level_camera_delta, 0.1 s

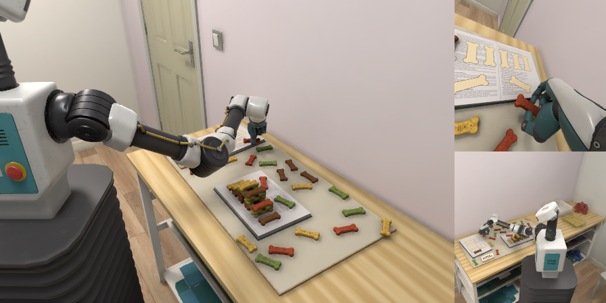R 72 685 1223, 0 100 -1, 4 1 100, 7, tips 18 31 106, 18 62 108, 6 45 64, -10 43 57, -22 42 52. Base. Camera 734, -2 51 86, 100 5 0

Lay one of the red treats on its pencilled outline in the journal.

R500500500500500500493t500503499i500497499m500500500r500499500l500500500 B510490541
